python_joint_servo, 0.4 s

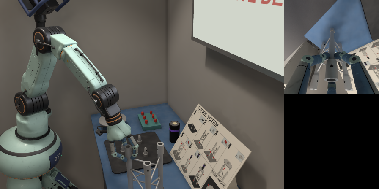R joints 31 19 98 15 39 -85, 481 -264 225, 28 -7 -96, 69 71 15, 15, tips 0 -14 145, 12 8 145, -14 9 146. Torso joints 235. Base. Camera 678 -1106 858, -14 90 -40, 99 14 -4
arm.servo_j([0.537, 0.324, 1.717, 0.260, 0.686, -1.477])
arm.gripper.move(0.015)
arm.move_thumb(0.000, -0.014, 0.145)
arm.move_index(0.012, 0.008, 0.145)
arm.move_middle(-0.014, 0.009, 0.146)
torso.move(0.235)
base.move(0.000, 0.000, 0.000)

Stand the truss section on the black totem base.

arm.servo_j([0.513, 0.237, 1.746, 0.252, 0.734, -1.481])
arm.gripper.move(0.025)
arm.move_thumb(0.000, 0.014, 0.126)
arm.move_index(-0.020, -0.014, 0.117)
arm.move_middle(0.021, -0.012, 0.115)
